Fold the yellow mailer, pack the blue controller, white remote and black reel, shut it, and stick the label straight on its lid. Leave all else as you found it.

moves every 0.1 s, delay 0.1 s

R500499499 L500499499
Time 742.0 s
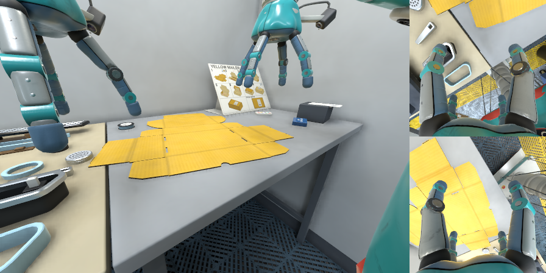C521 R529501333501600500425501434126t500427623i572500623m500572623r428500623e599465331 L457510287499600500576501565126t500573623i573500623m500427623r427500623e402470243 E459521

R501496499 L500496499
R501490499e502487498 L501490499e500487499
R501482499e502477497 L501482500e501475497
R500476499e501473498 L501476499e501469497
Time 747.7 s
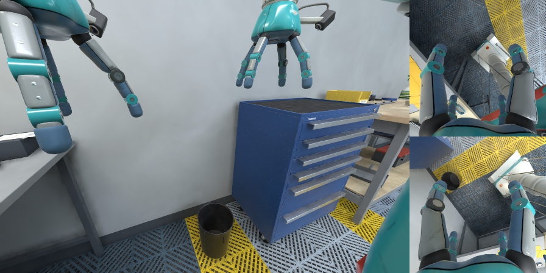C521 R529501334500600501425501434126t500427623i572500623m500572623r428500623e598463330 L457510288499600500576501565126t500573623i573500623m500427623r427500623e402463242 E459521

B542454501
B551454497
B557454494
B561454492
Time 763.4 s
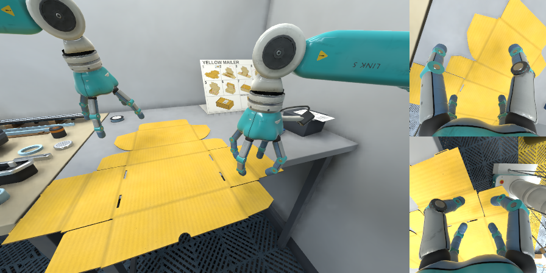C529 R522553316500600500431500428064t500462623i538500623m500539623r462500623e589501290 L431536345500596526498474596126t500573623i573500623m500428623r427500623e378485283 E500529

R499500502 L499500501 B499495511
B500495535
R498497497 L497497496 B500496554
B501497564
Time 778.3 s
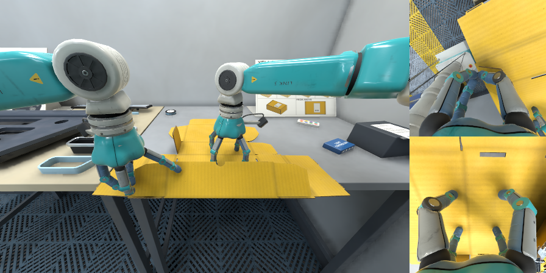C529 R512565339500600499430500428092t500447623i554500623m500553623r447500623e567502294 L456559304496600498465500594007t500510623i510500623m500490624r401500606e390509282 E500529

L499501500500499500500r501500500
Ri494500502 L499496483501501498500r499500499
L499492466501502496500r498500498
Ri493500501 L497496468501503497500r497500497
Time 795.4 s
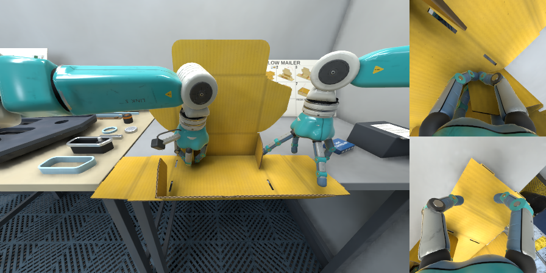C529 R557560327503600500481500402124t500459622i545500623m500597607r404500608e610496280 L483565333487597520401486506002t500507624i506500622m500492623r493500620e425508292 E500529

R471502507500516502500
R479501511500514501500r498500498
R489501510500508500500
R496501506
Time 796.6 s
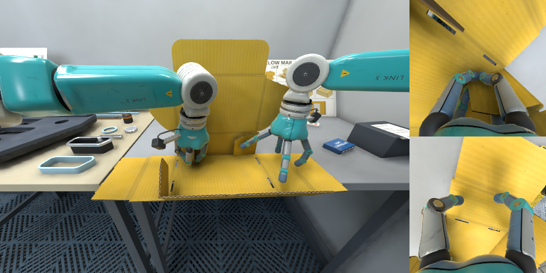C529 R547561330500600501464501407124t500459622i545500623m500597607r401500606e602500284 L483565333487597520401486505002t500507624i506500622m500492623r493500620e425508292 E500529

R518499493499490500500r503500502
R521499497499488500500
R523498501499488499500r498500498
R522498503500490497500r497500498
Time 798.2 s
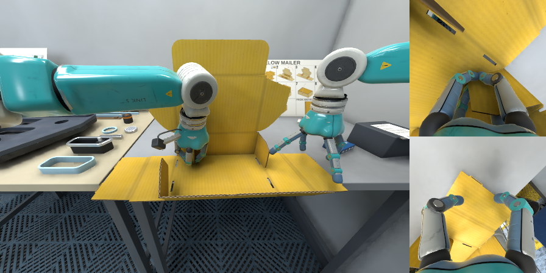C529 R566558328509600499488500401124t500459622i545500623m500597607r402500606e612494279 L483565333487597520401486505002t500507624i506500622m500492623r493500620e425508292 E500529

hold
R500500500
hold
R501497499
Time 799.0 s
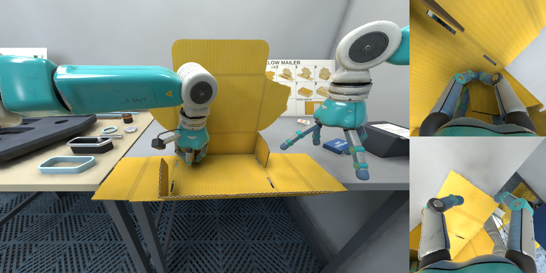C529 R570548321513599499488501401124t500459622i545500623m500597607r402500606e617489276 L483565333487597520401486505002t500507624i506500622m500492623r493500620e425508292 E500529

R507494449499498496500
R505501442499498496500
R504505444499497497500
R503508451499498497500
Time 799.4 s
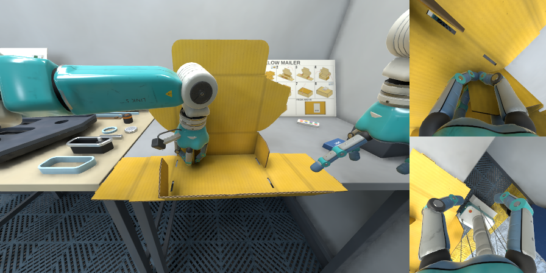C529 R573546298519598499492501400124t500459622i545500623m500597607r402500606e626485267 L483565333487597520401486505002t500507624i506500622m500492623r493500620e425508292 E500529

R502513465
R501518480
R500520495499499500500
R499520507
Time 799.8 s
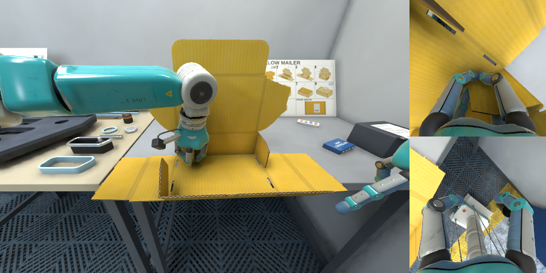C529 R573552285521598499493501400124t500459622i545500623m500597607r402500606e630488262 L483565333487597520401486505002t500507624i506500622m500492623r493500620e425508292 E500529

R500520514499500500500
R500517517500501500500
R500509515500502500500
R500500512500502500500
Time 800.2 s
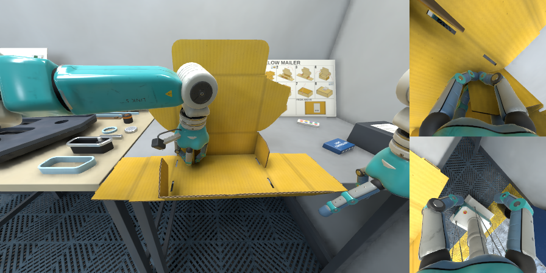C529 R573560290521598499493500400124t500459622i545500623m500597607r402500606e627493263 L483565333487597520401486505002t500507624i506500622m500492623r493500620e425508292 E500529

R499489519500503500500
R496483527500503501500e493491513
R491485528500502505500e493492512
R485491524501501508500
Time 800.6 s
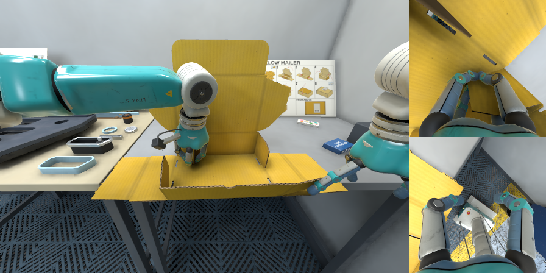C529 R571555300518598498489500401124t500460622i545500623m500597607r402500607e625490268 L483565333487597520401486505002t500507624i506500622m500492623r493500620e425508292 E500529

R480496518501501510500r499500499
R475500512501500511500
R469504507501497510500r495500495
R464508503501494508500r493500494
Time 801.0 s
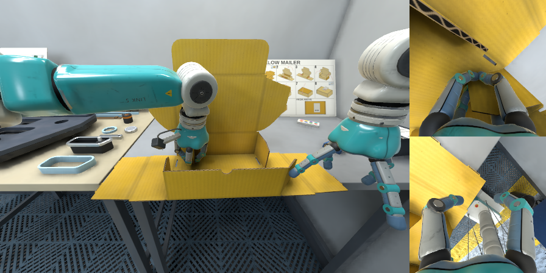C529 R561555305504600499490500400124t500460622i545500623m500597607r410500613e621493271 L483565333487597520401486505002t500507624i506500622m500492623r493500620e425508292 E500529

R465512495501492505500r492500493
R471515489500491502500r492500494
R483512489500494500500r495500496
R493508492500497500500r496500496
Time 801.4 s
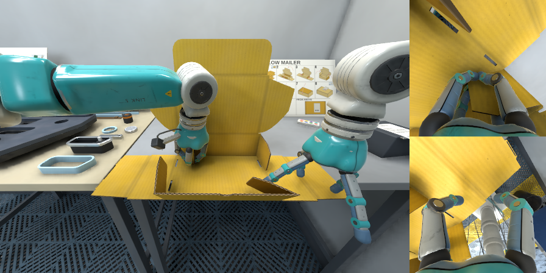C529 R549560302500600500501500400124t500460622i545500623m500597607r402500607e616498274 L483565333487597520401486506001t500507623i506500622m500492623r493500620e425508292 E500529

R498504496
R499502498r500500499
R500502499r497500497
R501502499
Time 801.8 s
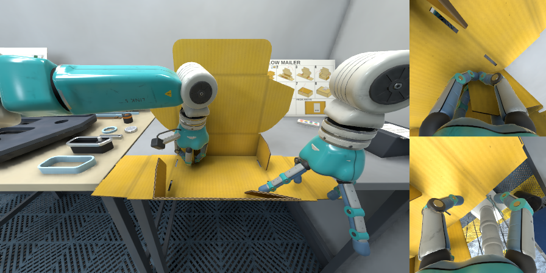C529 R548561300499600501502501400124t500460622i545500623m500597607r402500607e615500274 L483565333488597520401486506001t500507623i506500622m500492623r493500620e425508292 E500529

Rr497500497
R502498503r500500499
R505493508500502500500r501500501
R509489513500504500500r502500502
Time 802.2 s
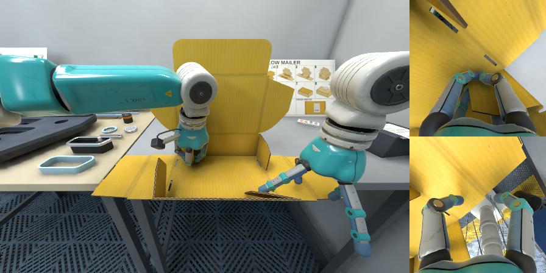C529 R549561300499600500502500400124t500459622i545500623m500597607r400500605e616500274 L483565333488597520401486506001t500507623i506500622m500492623r493500620e425508292 E500529

R514489513499505500500r504500503
R518489511499505499500r503500503
R520491508500506498500
R521492505500506498500r499500499
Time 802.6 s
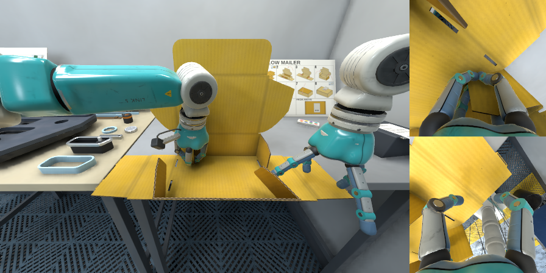C529 R556556305501600500493500400124t500459622i545500623m500597607r403500608e619495272 L483565333488597520401486506001t500507623i506500622m500492623r493500620e425508292 E500529

R520494502499504497500
R518495501499502496500
R517496500500501495500r499500499
R515497500500500495500
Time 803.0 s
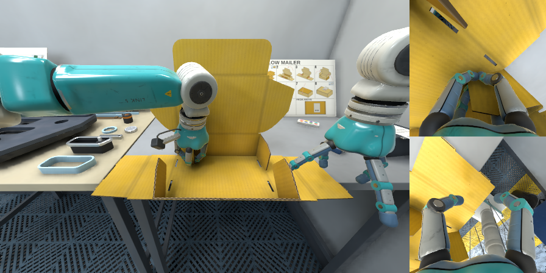C529 R563554305505600499488500401124t500459622i545500623m500597607r402500607e622493270 L483565333488597520401486506001t500507623i506500622m500492623r493500620e425508292 E500529

R510498501
R503499501
hold
hold
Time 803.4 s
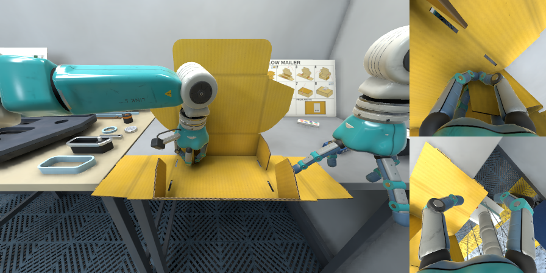C529 R567553305509600500489501401124t500459622i545500623m500597607r402500606e624491269 L483565333488597520401486506001t500507623i506500622m500492623r493500620e425508292 E500529

R508508488505511503500
R515517475510522506500
R520520469512527508500
R519520469513528508500
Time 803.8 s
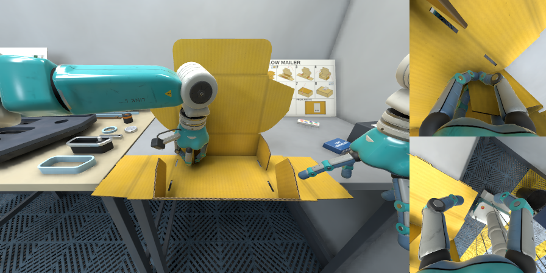C529 R570558298504600508468509406124t500459622i545500623m500597607r402500606e629492262 L483565333487597520401486506001t500507623i506500622m500492623r493500620e425508292 E500529

R518520469513528508500e521496455
R518521470512527508500
R517522473511524507500
R515524477509520506500
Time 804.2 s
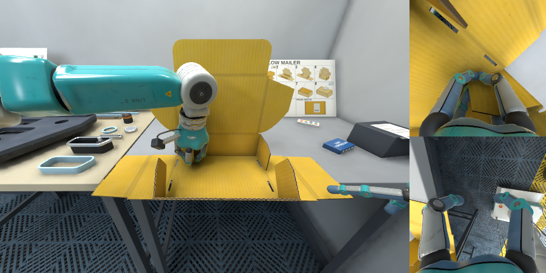C529 R578567285500596526432519429124t500459622i545500623m500597607r402500606e638491242 L483565333488597520401486506001t500507623i506500622m500492623r493500620e425508292 E500529

R512529486506513504500
R510534495503507502500
R506526504
R503514511
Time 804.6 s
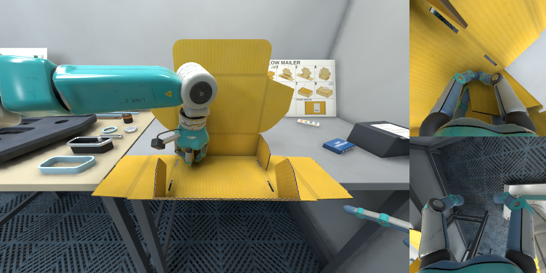C529 R583580279500594534420521443124t500459622i545500623m500597607r402500606e640496231 L483565333488597520401486506001t500507623i506500622m500492623r493500620e425508292 E500529

R501505519
R500501524e496503515
R500498523
R500496518
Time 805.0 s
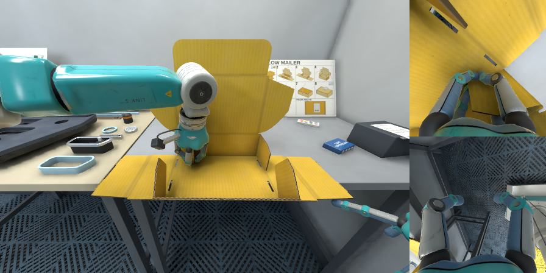C529 R583582287500594534420521443124t500459622i545500623m500597607r402500606e638499234 L483565333488597520401486506001t500507623i506500622m500492623r493500620e425508292 E500529

R500490510
R500482505
R497472503r499500499
R494465503
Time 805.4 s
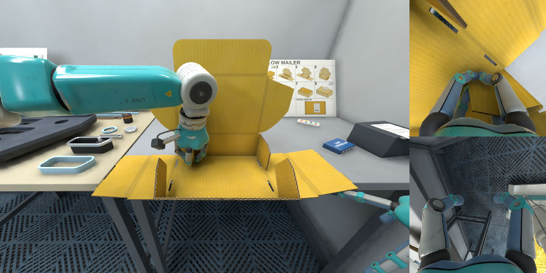C529 R583576291500594534421521443124t500459622i545500623m500597607r402500607e638497237 L483565333488597520401486506001t500507623i506500622m500492623r493500620e425508292 E500529

R491464503500500500500
R488465504e500486510
R484469507r498500498e497491516
R481473511
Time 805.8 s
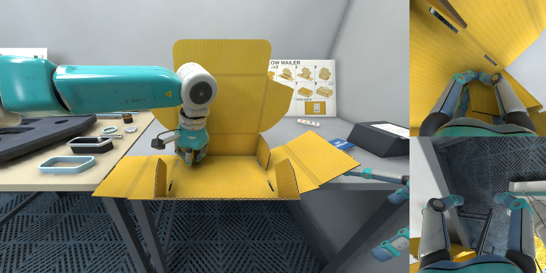C529 R578561292500594535421521443124t500459622i545500623m500597607r402500607e639491239 L483565333488597520401486506001t500507623i506500622m500492623r493500620e425508292 E500529

R480479513502499502500
R480485513505498503500r498500498
R480491513508497506500
R479496515511496508500r497500497
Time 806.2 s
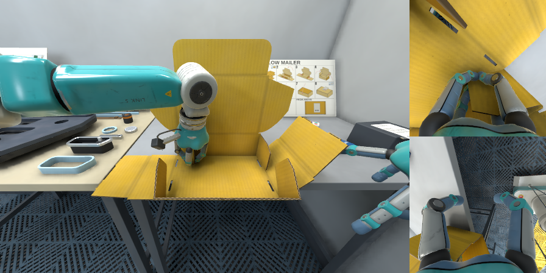C529 R570553297497592539421522443124t500459622i545500623m500597607r402500607e637492246 L483565333488597520401486506001t500507623i506500622m500492623r493500620e425508292 E500529

R477500515512496509500
R476502516512495509500
R475502516510495508500r496500497
R475501516507495508500e492516506
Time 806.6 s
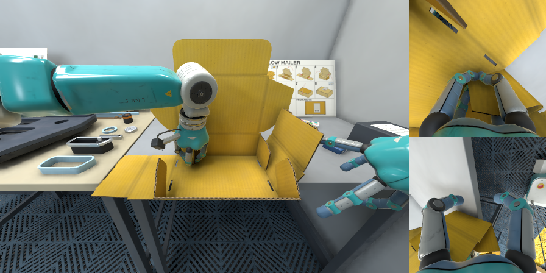C529 R559553303482583554422521441124t500459622i545500623m500597607r401500606e635498246 L483565333488597520401486506001t500507623i506500622m500492623r493500620e425508292 E500529

R478501517502495507500e493508511
R482500518498494507500r501500501
R484499520495494507500m500502499
R485500520494494506500m500503498r499500499
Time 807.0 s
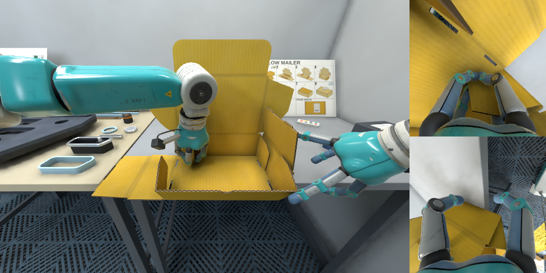C529 R550553310469579553425514435125t500460622i545500623m500597607r400500605e631503250 L483565333488597520401486506001t500507623i506500622m500492623r493500620e425508292 E500529

R484503518494493506500m500502498
R483505514495492507500m500498501
R482508509493492507500m500499500r501500500
R482511505490493506500t500501499m500502498r501500501
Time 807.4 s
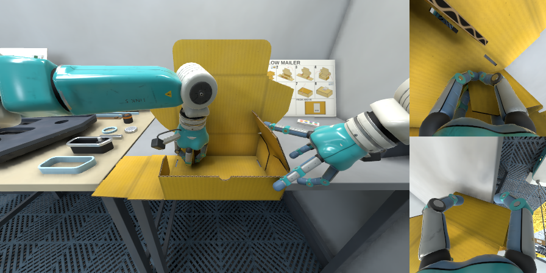C529 R542555317454579541433499426126t500459622i545500623m500598607r399500604e627503258 L483565333488597520401486506001t500507623i506500622m500492623r493500620e425508292 E500529

R483510503486495504500
R485508502483496503500e486497522
R488503502482497501500t500502498m500500499r504500503e486494522
R492499502482498500500t500501499r504500503
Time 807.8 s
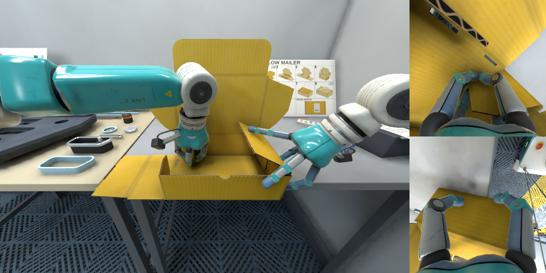C529 R535558317447582520438478424126t500461621i545500623m500601604r399500604e622502266 L483565333488597520401486506001t500507623i506500622m500492623r493500620e425508292 E500529

R494497502484499499500t500501499m500498502r504500503
R496497503487499499500t500502499r502500502
R496498508491499499500r499500499
R496500512493500500500r497500497
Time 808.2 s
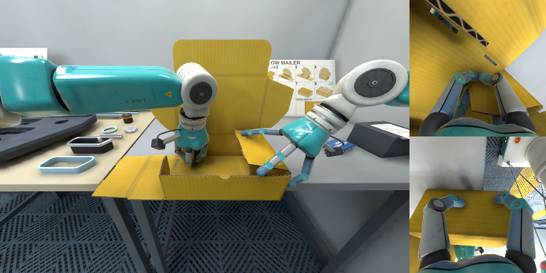C529 R533557317447584505439466428122t500463619i545500623m500599606r403500608e618501270 L483565333488597520401486506001t500507623i506500622m500492623r493500620e425508292 E500529

R498500509496500500500r497500497
R498500505t500503498
Rt500504497
hold
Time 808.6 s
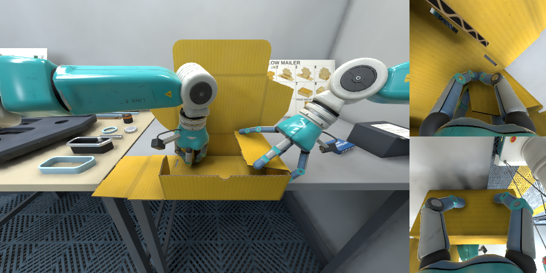C529 R533557320447585501439463430122t500463618i545500623m500599606r403500607e616501273 L483565333488597520401486506001t500507623i506500622m500492623r493500620e425508292 E500529

R499500501500500499500t500492503i496500500m500476515r521500513
R499500501500500496500t500476506i488500500m500462517r536500516
R500501501499500493500i488500500m500470514
R501501502499500492500t500484502i501500500m500489506r525500507
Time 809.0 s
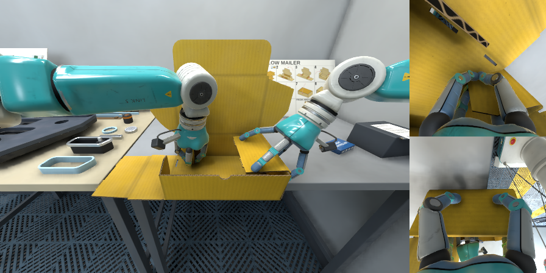C529 R533557320451587501437466430115t500444623i541500624m500572621r428500620e614500275 L483565333488597520401486506001t500507623i506500622m500492623r493500620e425508292 E500529

R502502502500500491500t500493500r519500503
R502502501500500491500t500502501i491500498m500487503r513500504
R502502500499500491500t500505501i489500498m500484503r511500503
R502501500499500493500t500506501i489500499m500485502r510500503
